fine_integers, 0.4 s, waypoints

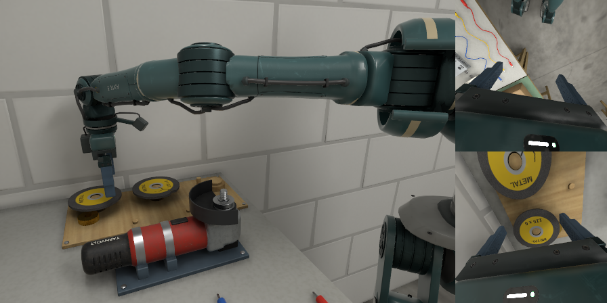R 89 -798 66, -1 0 -100, 78 63 -1, 110. L 337 25 338, 0 0 -100, 1 100 0, 110. Base. Camera 598 -338 363, -89 -30 -34, -32 95 0
8877,-79783,6595,-13488,-28251,35,10951,33748,2529,33789,200,31402,-11,11000,0,0,0

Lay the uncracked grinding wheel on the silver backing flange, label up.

9570,-79980,3414,-12813,-28656,120,10951,33738,2525,33780,202,31402,-2,11000,-7,19,-2
